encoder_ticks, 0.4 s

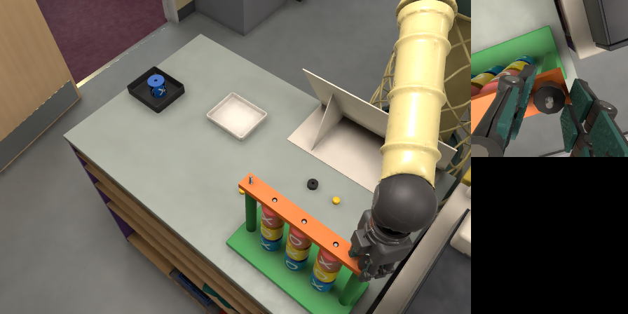R joints 100 -9 17 28 -16 -74 -117, 1031 1 269, 0 0 -100, 72 69 0, 38. Torso joints 819. Camera 1402 -37 1045, -48 -32 -82, -52 85 -3
3189,1942,2245,2364,1863,1210,722,38,819

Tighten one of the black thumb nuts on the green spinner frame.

3185,1951,2285,2363,1823,1209,383,38,819
